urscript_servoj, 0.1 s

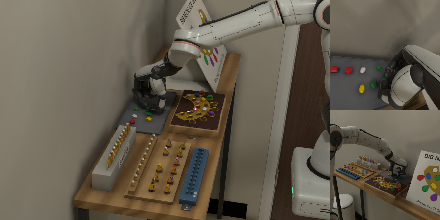R joints -8 10 103 -50 51 50, 671 10 860, 0 0 -100, 83 -56 0, 0, tips 24 50 154, 26 80 157, 9 61 97, -14 57 86, -30 56 78. Torso joints 319. Base. Camera 338 1573 1685, 16 -87 -46, -98 -19 4
servoj([-0.1387, 0.1793, 1.8024, -0.8647, 0.8845, 0.8798])
rq_move(255)
set_thumb([0.024, 0.050, 0.154])
set_index([0.026, 0.080, 0.157])
set_middle([0.009, 0.061, 0.097])
set_ring([-0.014, 0.057, 0.086])
set_little([-0.030, 0.056, 0.078])
set_torso([0.319])
set_base([0.000, 0.000, 0.0000])

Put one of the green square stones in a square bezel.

servoj([-0.1043, 0.1113, 1.8368, -0.7615, 0.8303, 0.7002])
set_thumb([0.025, 0.053, 0.153])
set_index([0.026, 0.078, 0.155])
set_middle([0.009, 0.062, 0.095])
set_ring([-0.014, 0.059, 0.085])
set_little([-0.030, 0.057, 0.077])
set_base([0.000, 0.000, -0.0002])
